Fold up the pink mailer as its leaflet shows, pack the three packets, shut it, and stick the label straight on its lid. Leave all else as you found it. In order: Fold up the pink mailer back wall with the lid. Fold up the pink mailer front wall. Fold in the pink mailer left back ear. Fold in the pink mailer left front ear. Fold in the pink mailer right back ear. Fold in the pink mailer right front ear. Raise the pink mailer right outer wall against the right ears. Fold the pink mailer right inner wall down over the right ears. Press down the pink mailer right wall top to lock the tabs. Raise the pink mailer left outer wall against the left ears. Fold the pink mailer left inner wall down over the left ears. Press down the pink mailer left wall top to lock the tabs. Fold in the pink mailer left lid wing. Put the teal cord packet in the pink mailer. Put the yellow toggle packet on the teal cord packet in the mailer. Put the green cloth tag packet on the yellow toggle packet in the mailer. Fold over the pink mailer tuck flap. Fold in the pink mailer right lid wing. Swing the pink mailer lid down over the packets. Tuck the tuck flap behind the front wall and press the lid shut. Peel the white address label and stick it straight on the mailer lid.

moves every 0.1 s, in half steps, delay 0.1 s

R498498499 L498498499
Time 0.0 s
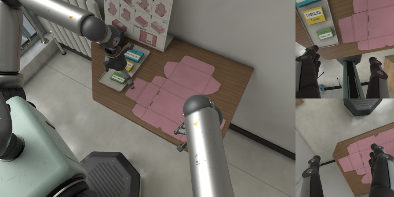C562 R531686304500600500433500574126t500425645i523574647m500574647r477574647e519596232 L459681379501600500567500426126t500576645i523426647m500426647r477426647e388589397

R497494500 L498494499
R497484500e501486506 L497484500e503486500
R497468500e502470504 L497470500e502470501
R497456498e500458503 L497456500e502460501
R497446498e498454503 L497448498e501456498
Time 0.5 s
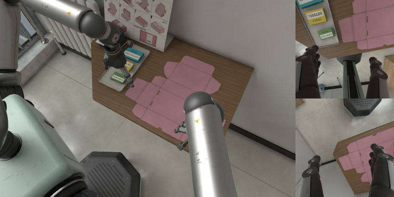C562 R531681304500600500433500574126t500425645i523574647m500574647r477574647e519593232 L459676379501600500567500426126t500576645i523426647m500426647r477426647e388586397

R498448499e499456504 L497448498e501456498
R497454500e501458506 L498454499e503458500
R497460500e501460506 L497460500e504462501
R497458500e501460506 L497460500e504462501
R498458499e502460504 L498458499e503460500
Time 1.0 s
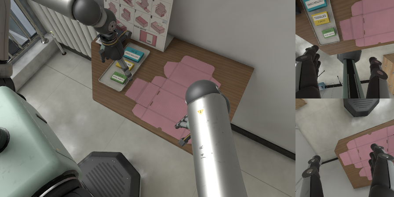C562 R531668304500600500433500574126t500425645i523574647m500574647r477574647e519581232 L459664379500600500567500426126t500576645i523426647m500426647r477426647e387574397

R498456499e502458504 L498456499e503460500
R498460499e502460504 L498460499e504462501
R498458499e501460506 L497460500e504460501
R496464499e502462504 L497464500e504462501
R497472500e504466505 L498472499e505468504
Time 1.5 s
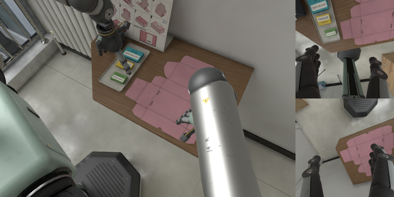C562 R531657304500600500433500574126t500425645i523574647m500574647r477574647e519570232 L459653379500600500567500426126t500576645i523426647m500426647r477426647e387563397

Re504482505 L497488498e505484504
R498496499
hold
hold
hold
hold
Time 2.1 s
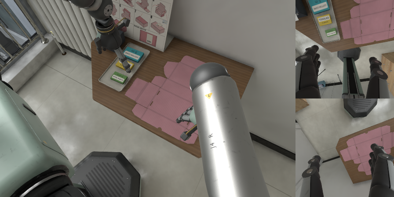C562 R531655304500600499433500574126t500425645i523574647m500574647r477574647e519565232 L459650379500600500567500426126t500576645i523426647m500426647r477426647e388559397

B501494501
L497498500 B503482503
B505469506
B507458507
B509449508
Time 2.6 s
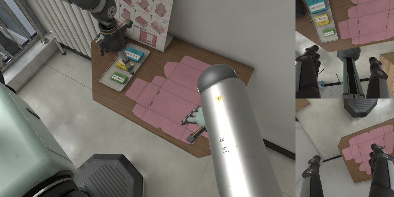C562 R539655299500600499432501573126t500425645i523574647m500574647r477574647e529565227 L466650373501600500568499427126t500576645i523426647m500426647r477426647e395559390

B510442510
B510441511
B510439511
B510441510
B510445509
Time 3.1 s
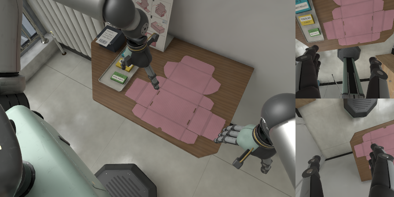C562 R562655285500600499429500571126t500425645i523574647m500574647r477574647e551565215 L486650357500600500571500429126t500576645i523426647m500426647r477426647e412559374

B508454508
B506462507
B504473505
B502486502
hold
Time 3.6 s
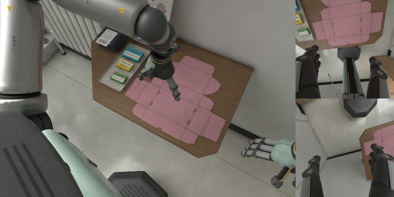C562 R579655276499600500428500569126t500425645i523574647m500574647r477574647e571565205 L502650346500600500572500431126t500576645i523426647m500426647r477426647e428559360

hold
hold
hold
hold
hold
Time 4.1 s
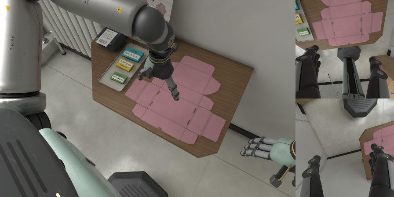C562 R578655277500600499428500569126t500425645i523574647m500574647r477574647e572565205 L501650346501600500572500431126t500576645i523426647m500426647r477426647e429559359

hold
hold
hold
E509503
E532510
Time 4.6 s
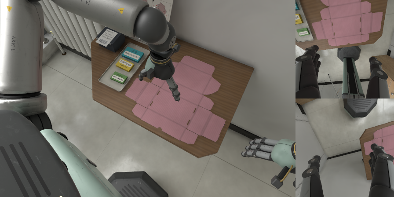C562 R579655276500600499428500569126t500425645i523574647m500574647r477574647e572565204 L501650346500600500572500431126t500576645i523426647m500426647r477426647e429559359

E560519
E577525
E572523
E548516
hold
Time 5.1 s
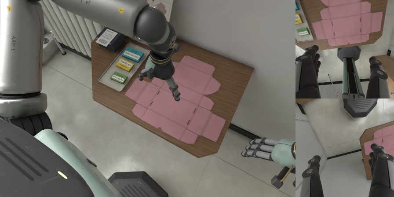C562 R579655276500600499428500569126t500425645i523574647m500574647r477574647e572565205 L501650346500600500572500431126t500576645i523426647m500426647r477426647e429559359

hold
hold
hold
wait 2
R494510523506506503500t500502500i500498500m500498500r500498500 L487518514500482500500
R491524550515512508500t500505500i500495500m500495500r500495500 L475538529500460500500
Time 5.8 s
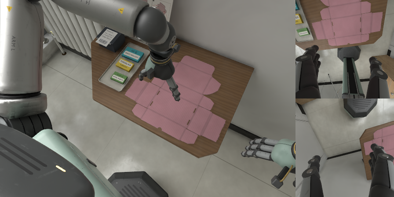C562 R579655276500600499428500569126t500425645i523574647m500574647r477574647e572565205 L501650346500600500572500431126t500576645i523426647m500426647r477426647e429559359

R486538576522518511500t500508500i500492500m500492500r500492500e530550518 L466556543500446500500
R486546592528522514500t500510500i500490500m500490500r500490500e534564520 L462562548500440500500
R484550597531524515500t500510500i500490500m500490500r500490500 L462564548500436500500
R484550600531524515500t500508500i500489500m500489500r500489500 L461562546500436500500
R483550598533524514500t500507499i500489499m500489499r500489499 L461560546502436499500
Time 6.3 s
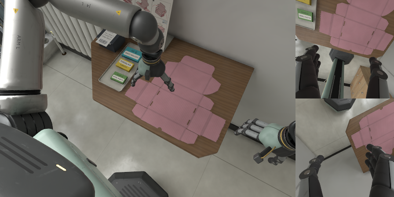C562 R576666297491598520441478578108t500436646i523562647m500562647r477562647e579577209 L493665357500600500596500473126t500576645i523426647m500426647r477426647e423569367

R483550598533524514500t500506499i500489499m500489499r500489499 L461562546503436501500e477540521
R483550598533522514500t500506500i500490500m500490500r500490500 L462562548501436502500e481540519
R484552600533524514500t500507499i500489500m500489500r500489500 L462562548500436500500e476544520
R485552599533524514500t500509499i500494500m500494500r500494500 L463562550502436499500e476546518
R484552600532524517500t500510500i500495500m500495500r500495500 L462564548502436499500e475546516
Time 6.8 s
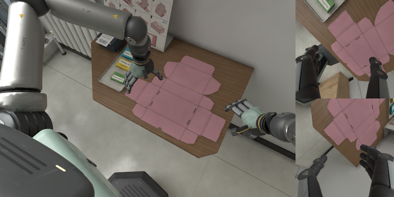C562 R572679325486586549464450578084t500444645i523546647m500546647r477546647e584593218 L484682370500600500595500532126t500576645i523426647m500426647r477426647e415581373

R484550600533524514500t500510500i500495500m500495500r500495500 L462564548500438500500e477556517
R484554593530522513500t500510500 L465564544500440500500e479564516
R486566578527520513500t500502500i500497500m500497500r500497500 L467576540503446501500
R490576558521514509500t500514498i500490499m500490499r500490499 L474584532503456501500e497562511
R494574531514508504500t500502500i500499500m500499500r500499500 L486580517500476500500e505562509
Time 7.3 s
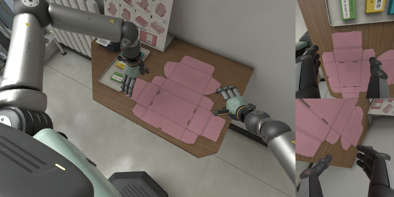C562 R568695351488569572487427567065t500457645i523539646m500539646r477539646e584613230 L474701383500600500562500579126t500576645i523426647m500426647r477426647e408596377

R498564508t500505500i500499500m500499500r500499500 L495566503500492500500
R499536498t500498501i500504501m500504501r500504501 L500536496
R500510496
Rt500499500i500502500m500502500r500502500
hold
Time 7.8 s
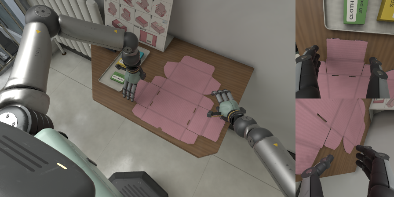C562 R567708355489564576491423563059t500461645i523537647m500537647r477537647e582624234 L472715386499600500552500585126t500576645i523426647m500426647r477426647e409605379

L499498498
hold
hold
L500496496
hold
hold
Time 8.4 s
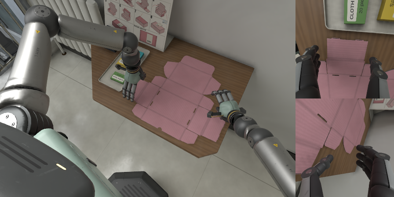C562 R567708355489564576491423563060t500460645i523538647m500538647r477538647e582624234 L472715386500600500553500585126t500576645i523426647m500426647r477426647e409605379

hold
R501514497e496500514 L501512502
R501530497e493510517 L504526503501500497500
R499534498e492520515 L504528503
R499530498e493524508 L500522500
R498524496 L499518498
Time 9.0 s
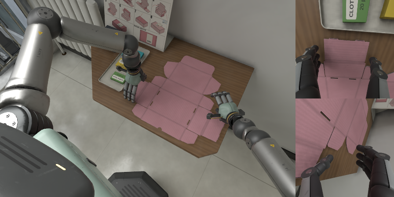C562 R567713355489564576491423563060t500460645i523538647m500538647r477538647e581625236 L473719386500600500553500585126t500576645i523426647m500426647r477426647e410607379

R499518498 L499516498
R499512498 L499510498
R499508498t500497501
Rt500495501
Rt500494501
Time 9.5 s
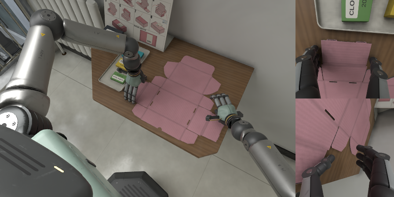C562 R567717355489564576491423563055t500465644i523538647m500538647r477538647e581628237 L473722386501600500553500585126t500576645i523426646m500426646r477426646e411609379

R499504498t500492501 L501504497t500498500i500502500m500502500r500502500
R503502485t500491501 L507504492500502500500t500496500i500503500m500503500r500503500
R510502467500498500500t500490501 L519504485500504500500t500485505i500508503m500508503r500508503
R518502445498494501500t500490501 L532502476500508500500t500469507i500516505m500516505r500516505
R524504430498492501500t500489501 L540502469500510500500t500463506i500520505m500519505r500520505
R525506425500492500500 L545506465500512500500t500473505i500513503m500513503r500516504
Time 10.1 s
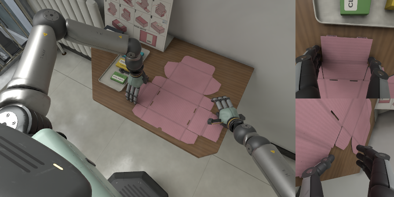C562 R570716348487564575489423563058t500463645i523538647m500538647r477538647e583627228 L477722384501600500556499583118t500568647i523433649m500432648r477429647e417609379

R525506425499492498500t500489501e511488444 L545510465500512500500t500482503i500507501m500508501r500513503
R524506426497492499500e509484450 L545512465498512501500t500488502i500505501m500506501r500507502
R523508429498492501500t500489501e506488449 L545514466498510501500t500489501i500505501m500505501r500507501
R525508429498492501500e505490450 L546514464498508501500t500491501m500505501r500506501
R525508429498492501500t500489500 L546514464498508501500t500496500i500503500m500503500r500505500
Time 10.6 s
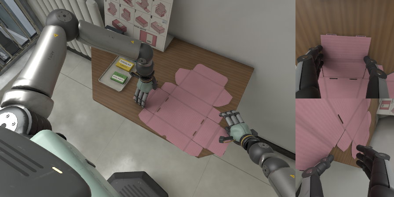C562 R576716330482564575484423562058t500462645i523538647m500538647r477538647e585623213 L489721376501600501565499576108t500561648i523435649m500435649r477433648e428609378

R520508441498494501500 L537514468498508501500t500499499i500501499m500501499r500503500
R513508457498496501500t500489500 L526512477t500502499i500499499m500500499r500501500
R505504475 L516512487497500499500t500503499m500499499
Rt500494500 Lt500501499i500501500m500501500r500503500
Rt500496500 Lt500502499r500503500
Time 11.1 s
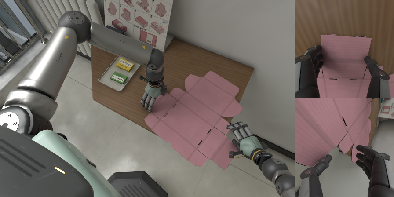C562 R580717319479564574482423562065t500456645i523538647m500538647r477538647e585622206 L497721371501600501570499572111t500563647i523434647m500434647r477433647e434610377

Rt500498500 Lt500503499i500501500m500501500r500502500
Rt500499500
R498496501t500500499 L497496499t500504500i500499500m500499500r500501501
R498488508t500501500 L493474504t500507500i500497500m500497500r500498501
R498476517t500501500 L495454503498488496500t500510499i500493499m500493500r500495500
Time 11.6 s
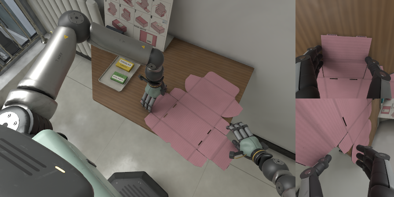C562 R580717319479564573482424562065t500455645i523538647m500538647r477538647e585622206 L496721371501600500570499572114t500566646i523434647m500434647r477433647e434610377

R499470523t500503500 L497444490497474486500t500509499i500493500m500493500r500493500
R504474525t500504500 L499454478496462475500i500495500e432490509
R511484528502500499500t500504500e500498530 L508476468495454471500r500498500e436506507
R517492532e499502537 L514494463495450469500e439522506
R523500531503500501500e499510539 L518498461495450466500e448528501
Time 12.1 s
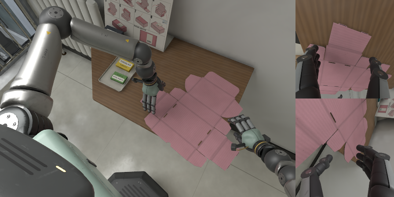C562 R582711326479564574482423561062t500459645i523538647m500538647r477538647e586620210 L498710366520598500543491590126t500576645i523426647m500426647r477426647e420607379

R524506528504500503500e497514533 L518500461495450466500
R524502528504500500500 L517498459494450467500
R521502527504500500500 L516500457494452467500
R521502527 L517502459495452466500
R522502529503500501500 L517508459495452466500
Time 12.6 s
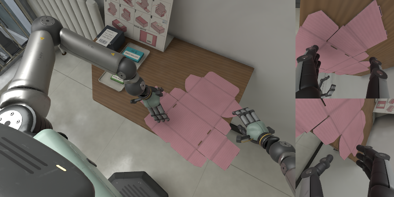C562 R589712334478561576483421559061t500460645i523538647m500538647r477538647e585623218 L503710356546588511495490599126t500576645i523426647m500426647r477426647e408615379

R523502531 L518514458495452466500
R522504529503500501500 L519518460495452466500e515556494
R522502529 L520518457495452466500
R521500527504500500500 L518520461495454471500
R521502527 L515526465496460475500e570534491
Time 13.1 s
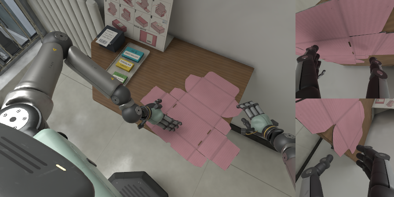C562 R596713343477559577483419557061t500460645i523538647m500538647r477538647e583628228 L510715345561571534447505584126t500576645i523426647m500426647r477426647e412634376

R521502525503500501500 L511526478498472480500e590504494
R520502524503500501500 L507526496501486488500e565500494
R513502516 L504522503e527506495
Le508504498
hold
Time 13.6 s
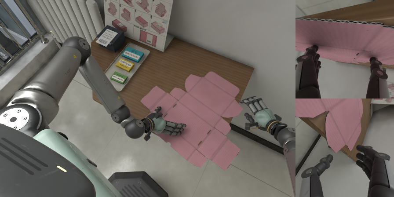C562 R600714349476558578484418555061t500460645i523538647m500538647r477538647e581631234 L512720342562566543437510577126t500577644i523425647m500426647r477426647e426635375

Lt500498501i500501500
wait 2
Li500502500
hold
R496498502 Lt500497501
hold
Li500503501
Li500503502
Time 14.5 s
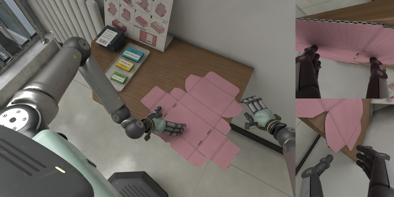C562 R600714349476558578483418555061t500460645i523538647m500538647r477538647e580631235 L512720342562566543436510577126t500577644i523425646m500426647r477426647e426635375

R497500499
R495518498 L497510499498502501500t500496501i500504502
R489538501
R479540511500502500500 L499510498501502502500i500505502
R471526522 Lt500496502
R471498522
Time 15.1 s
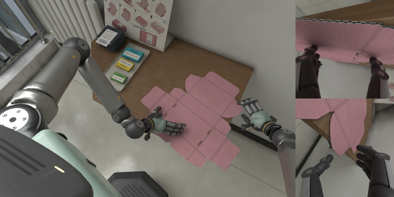C562 R597721351477558578484418555061t500460645i523538647m500538647r477538647e578637238 L511720342562566543436510576126t500576644i523424646m500426647r477426647e425635375

R476474518 Li500506503
R476460520
R473458526e503474514 Li500507503
R471456534e500474521 Li500507502
R461446546504498503500t500505499e496474527
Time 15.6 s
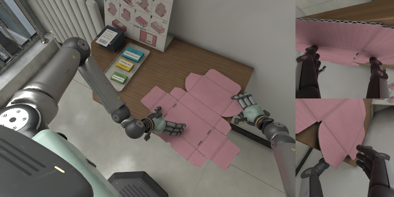C562 R592716355478558578484419556065t500456645i523538647m500538647r477538647e579632238 L512720342562566543436510577126t500576645i523425647m500426647r477426647e425635375

R462420552515498506500t500512500e500482516 L497512499501500502500
R466394555526496511500t500520500
R490394528528496510500t500514499 Lt500494503
R491392512528492510500t500511499
R480392493521484509500
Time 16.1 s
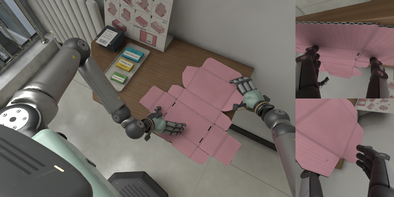C562 R586695366474546585486411544060t500460645i523538647m500538647r477538647e580627238 L511720343561566544435509576126t500577644i523427647m500426647r477426647e425636375

R467396477515474506500e514462475
R454406461505468502500t500503500e513444473
R442420447497466499500t500500501 Lt500493502i500504502
R431432440494466497500t500500501
R424446434490468494500t500500501
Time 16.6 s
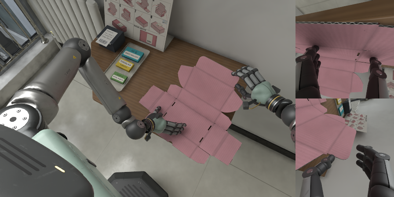C562 R577669358453536581481407531057t500464645i523538647m500538647r477538647e584615229 L512720343561566545435509575126t500577645i523427647m500426647r477426647e426636375

R417462431489472492500t500501500 Li500503501
R412476429489476492500e501448463 L498514496t500492503
R413492427489480492500
R418504424488486491500 Lt500492503i500503501
R420522423485492490500
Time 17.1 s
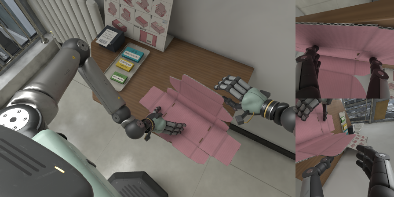C562 R553660336439548563466412533058t500462645i523538647m500538647r477538647e585599214 L511720343561566544435510576126t500576645i523426647m500426647r477426647e425636375

R427542433486496487500t500500499
R452572458486498487500e500500504 Lt500493503
R475598484487498489500t500498500e501510536
R494606506487498489500
R504600516489500488500t500497500 Lt500493503
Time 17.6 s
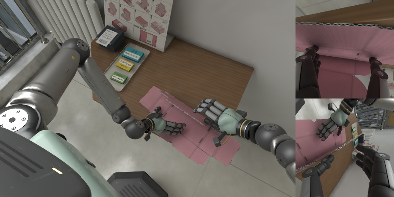C562 R540674324442560555457420541057t500463644i523538647m500538647r477538647e585599213 L511720342561566544435510576126t500576645i523426647m500426647r477426647e425636375

R508586519489500488500t500497500
R510576518488500486500t500496500
R508562519489502488500e493528549
R506554515490502490500
R504534507t500497501 Li500503502
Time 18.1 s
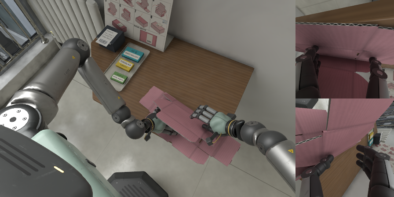C562 R542699330450573547447431550059t500461644i523538647m500538647r477538647e584607230 L511720343561566544435510576126t500575645i523426646m500426647r477426647e425636375

R501514502t500496501
Rt500494501
Rt500492501 Li500503501
R497502499499500503500
R515498510496510514500t500491501
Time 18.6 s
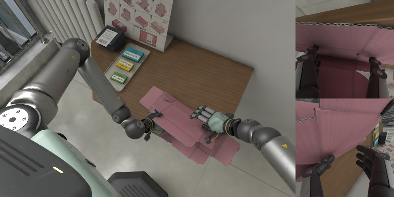C562 R543701330452574547446433551056t500464644i523538647m500538647r477538647e584608231 L511720343561566544435510576126t500575645i523426647m500426647r477426647e425636375

R533492523493524529500t500490501 Lt500494502
R549488532490534540500
R556488536489536547500t500494501 Lt500495502
R559492534488536550500 Li500503501
R556500529486532551500t500498500
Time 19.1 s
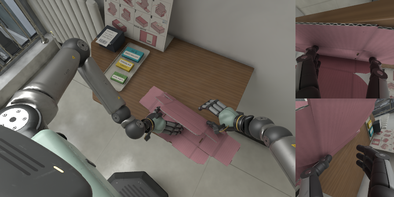C562 R552699337444564552478427565064t500456645i523538647m500538647r477538647e584615230 L511720343561566544435510576126t500575645i523426647m500426647r477426647e425636375

R557510530488530554500t500500501
R559518529491526555500t500501500
R567524518493522549500t500503500
R574526506496518543500t500503499
R578520476498510526500t500504499 Li500502500
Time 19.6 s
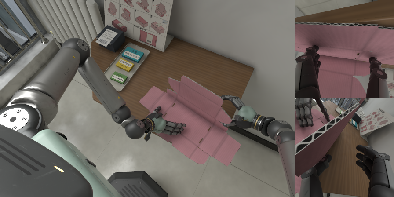C562 R570703345432538563533439572063t500457646i523538647m500538647r477538647e578638238 L511720342561566544435510576126t500575645i523426647m500426647r477426647e425636375

R577512445500504504500t500503499 L499510498
R574506422506500485500 L501494497499504503500
R560508409512498475500 L504476495497504504500i500502501
R532502428513498477500 L509472495496504505500t500500499e436550487
R507498453510500481500 L506484503493502508500t500503499i500499501e439566476
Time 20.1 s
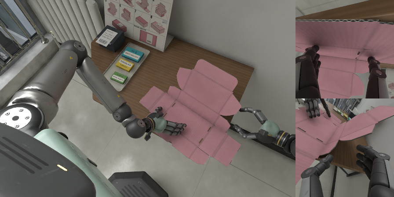C562 R589707328435537566532434568060t500460645i523538647m500538647r477538647e581636226 L512717342560568542436509576126t500571647i523428647m500426647r477426647e416643373

R494498472506500485500 L503496510491500509500t500504498i500499500
R495500473506500485500 L500500513492498511500t500504499i500499500
R495500473507498487500 L506498511492498511500t500502499
R495500471507498487500 L505498509492498511500
R494500472507500487500e506484469 L505498509492498511500
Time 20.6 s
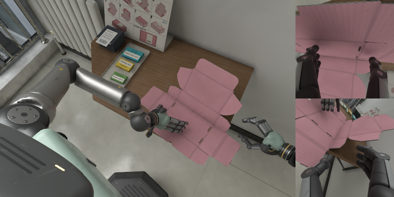C562 R589707321440541569523427564060t500460645i523538647m500538647r477538647e583633217 L513716344554575537435509575126t500575645i523426647m500426647r477426647e411656367

R494498472507500487500 L504500507493500513500
R473496462507500480500 L509502513487498518500e564496497
R443494449511504469500 L517502518479496529500e590460515
R418490437516506462500 L521502523474496539500e606424527
R406488431517504459500 L522502524471496543500e606400527
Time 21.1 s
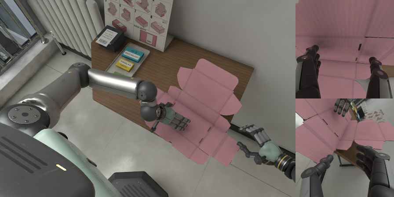C562 R581706309451547574506418557060t500461645i523538647m500538647r477538647e584624195 L517718347537589526432507573126t500575645i523426647m500426647r477426647e431652367

R393490433514506458500 L522502529469494544500e602400513
R382494446508512464500 L522506529467494545500e602412495
R372500460502518474500 L520512524470496537500e592434482
R370506482497524486500 L511518512484498520500e557464483
R368512499493530495500 L501522506e523484492
